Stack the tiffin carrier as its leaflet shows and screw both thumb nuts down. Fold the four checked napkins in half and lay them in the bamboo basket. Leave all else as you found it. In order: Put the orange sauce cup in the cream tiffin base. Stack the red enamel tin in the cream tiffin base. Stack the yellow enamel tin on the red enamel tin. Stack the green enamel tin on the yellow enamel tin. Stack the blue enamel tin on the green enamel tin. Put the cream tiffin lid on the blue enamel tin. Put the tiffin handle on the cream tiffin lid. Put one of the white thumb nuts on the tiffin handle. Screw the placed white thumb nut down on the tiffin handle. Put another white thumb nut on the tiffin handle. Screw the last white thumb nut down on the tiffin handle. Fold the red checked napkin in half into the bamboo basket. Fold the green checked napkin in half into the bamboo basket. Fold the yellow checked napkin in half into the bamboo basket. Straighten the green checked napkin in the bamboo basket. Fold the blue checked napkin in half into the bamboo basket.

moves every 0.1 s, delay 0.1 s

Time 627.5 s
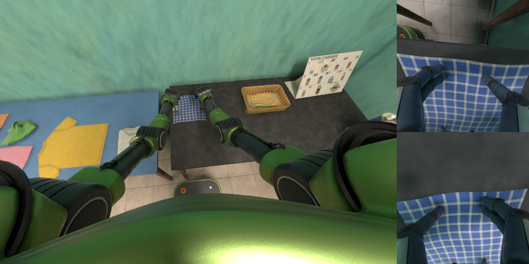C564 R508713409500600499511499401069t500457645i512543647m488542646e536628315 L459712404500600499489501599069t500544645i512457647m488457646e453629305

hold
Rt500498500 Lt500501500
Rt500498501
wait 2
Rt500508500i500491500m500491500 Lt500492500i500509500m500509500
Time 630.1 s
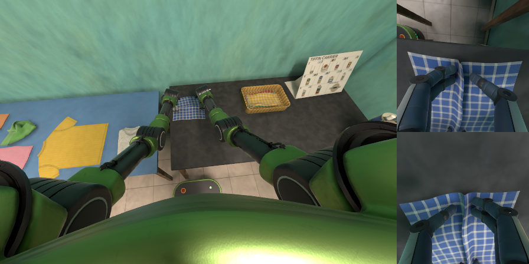C564 R508712409501600497511497401027t500479645i512524647m488523647e536628315 L459712403500600499489501599026t500522645i512479646m488478646e453629305

Rt500494501 Lt500504502i500496501
Rt500494501i500496499 Lt500504502
Lt500505501
hold
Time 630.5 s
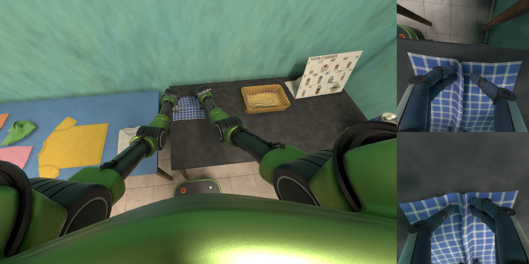C564 R508712409501600497511497401028t500477645i512521647m488523647e536628315 L459712404500600499489501599028t500522645i512476647m488477646e453629305

Ri500500499 Lt500506501
Ri500502500 Li500499500
R501500499t500488501i500509500m500506500
R501498498t500487501 Lt500505501i500500501
R501496499501500501500t500487501 Li500500501
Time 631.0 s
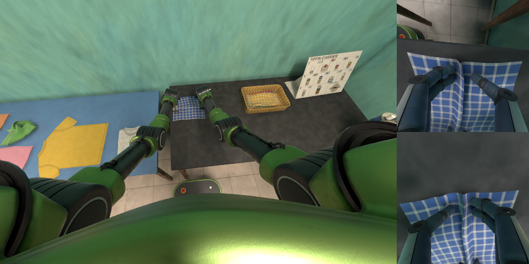C564 R508712409501600498511498401035t500473645i512525647m488525647e536628315 L459712404500600499489501599030t500524645i512476647m488477646e453629305

R500496500t500491501 Li500501500
R500497501t500499500
R500499502t500505499
R500500502t500506499
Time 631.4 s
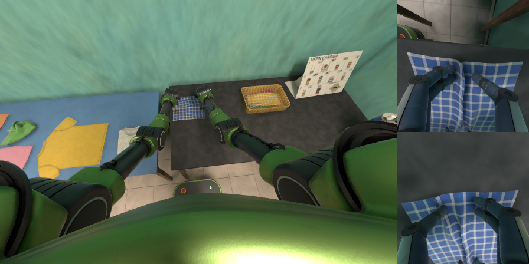C564 R508712409500600498511499401048t500464646i512529647m488529647e536629314 L459712403500600499489501599031t500525645i512476647m488477646e453629304

Rt500505500 Lt500503501
Li500502499
hold
hold
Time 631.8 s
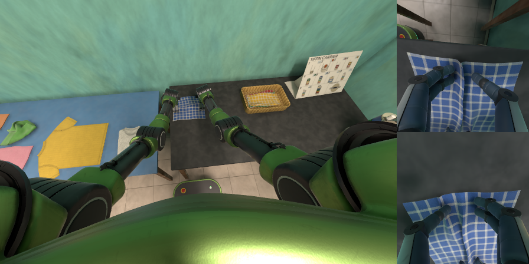C564 R508712410500600498511499401042t500470646i512529647m488529647e536628315 L459712403500600499489501599030t500525645i512477646m488477646e453629304

Lt500503501
hold
R500501499 L500502498
R500502499 L500503498
R500504499
R500505498
R500505498 Lt500503501
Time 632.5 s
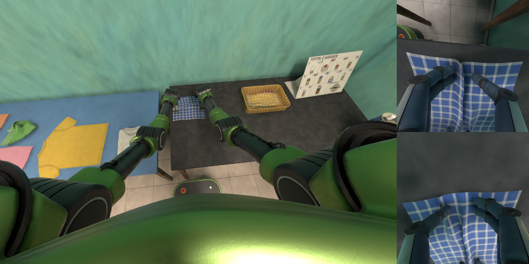C564 R508712410500600499511499401041t500471646i512529647m488529647e536627316 L459712404500600499489501599030t500524645i512477646m488477646e453629305

Rt500499500
hold
Rt500498500 Lt500502501
hold
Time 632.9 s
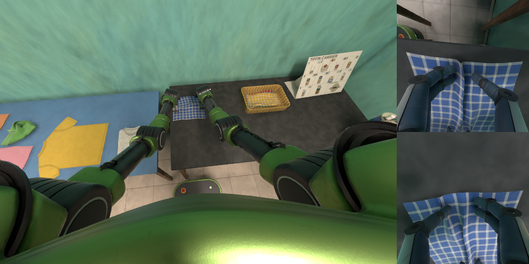C564 R508713410500600499511499401041t500471645i512529646m488529646e536627316 L459712404500600500489500599030t500524646i512477646m488477646e453629305

hold
Rt500503500i500496500m500495500 Lt500496500i500504500m500505500
L500504498t500495500
R501503497 Lt500495500
Rt500504501i500495500m500499500 Lt500499500i500504501m500505500
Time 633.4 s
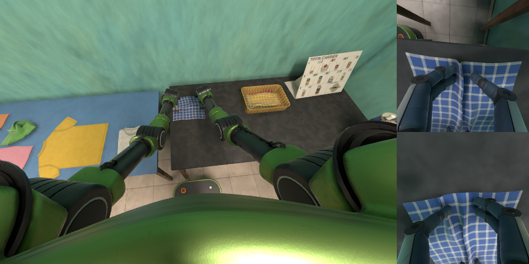C564 R508712410500600499511499401040t500472645i512528646m488528647e536627316 L459712404500600500489500599024t500522646i512481646m488481646e453629305

Ri500495500 Lm500505500
Rt500504500i500495500 Lt500501500i500504500m500505500
Rt500501500i500495500 Li500506500m500505500
Ri500495500 Lm500505500
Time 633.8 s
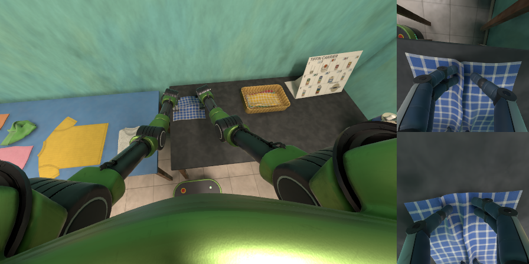C564 R508712410500600500511500401036t500472646i512522646m488528647e536627316 L459712404500600500489500599021t500523646i512483647m488487647e453629305

R500504496i500495500 L500503497i500503500m500505500
Rt500501500i500495500 Li500501500m500505500
Ri500495500 L500504498m500505500
Ri500495500 Lm500506500
